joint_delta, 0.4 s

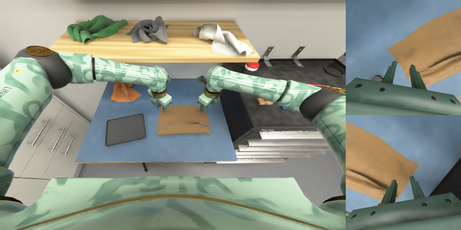R joints 73 36 -86 94 98 -96 46, 487 -168 879, 5 1 -100, 68 -73 2, 34. L joints 92 15 -113 85 107 -76 51, 485 59 879, 4 -1 -100, -68 -74 -2, 35. Torso joints 360. Base. Head 0 58. Camera 127 0 1382, 53 0 -85, 0 -100 0

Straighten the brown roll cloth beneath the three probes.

R491502503504442537634500 L501498488499448539646500 B500500500
